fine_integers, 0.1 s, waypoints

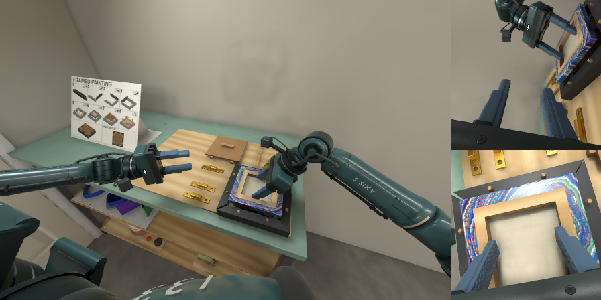R 447 36 67, 0 51 -86, 100 1 0, 71. L 389 243 160, 50 -87 0, -1 -1 -100, 40. Base. Camera 111 29 462, 74 26 -62, 33 -94 0
44721,3577,6711,-19157,-19275,-5220,7150,38920,24334,15994,-5312,19291,-19350,3969,0,0,0

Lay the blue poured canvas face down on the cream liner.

44620,3550,6264,-19171,-19273,-5212,7470,38921,24283,15948,-5173,19373,-19267,3969,-4,12,-1
